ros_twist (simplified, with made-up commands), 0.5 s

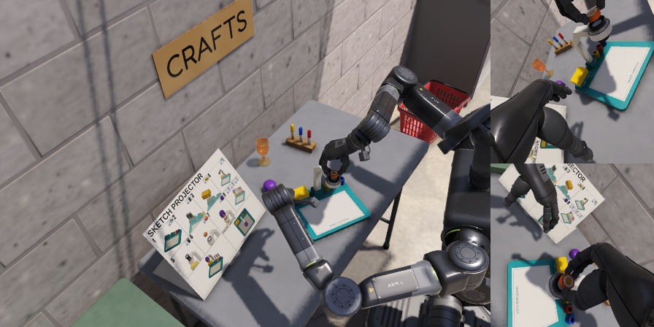R 463 -29 236, 2 0 -100, 99 16 2, 21, tips 14 27 124, 24 63 126, 7 62 126, -10 43 56, -22 41 51. L 563 139 172, 0 0 -100, -26 97 0, 96, tips 15 12 123, 21 -106 124, 4 -106 125, -13 -107 122, -28 -104 102. Base. Camera 239 937 1277, 35 -62 -70, -91 -40 -10

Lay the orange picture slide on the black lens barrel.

right_twist: {linear: {x: 0.000, y: -0.002, z: -0.020}, angular: {x: 0.03, y: 0.03, z: -0.05}}
right_gripper: {position: 0.006}
right_thumb: {thumb_x: 0.000, thumb_y: 0.000, thumb_z: 0.000}
right_index: {index_x: 0.000, index_y: 0.000, index_z: 0.000}
right_middle: {middle_x: 0.000, middle_y: 0.000, middle_z: 0.000}
right_ring: {ring_x: 0.000, ring_y: 0.000, ring_z: 0.000}
right_little: {little_x: 0.000, little_y: 0.000, little_z: 0.000}
left_twist: {linear: {x: 0.000, y: 0.000, z: 0.000}, angular: {x: 0.00, y: 0.00, z: 0.00}}
left_gripper: {position: 0.096}
left_thumb: {thumb_x: 0.000, thumb_y: 0.000, thumb_z: 0.000}
left_index: {index_x: 0.000, index_y: 0.000, index_z: 0.000}
left_middle: {middle_x: 0.000, middle_y: 0.000, middle_z: 0.000}
left_ring: {ring_x: 0.000, ring_y: 0.000, ring_z: 0.000}
left_little: {little_x: 0.000, little_y: 0.000, little_z: 0.000}
cmd_vel: {linear: {x: 0.000, y: 0.000}, angular: {z: 0.000}}
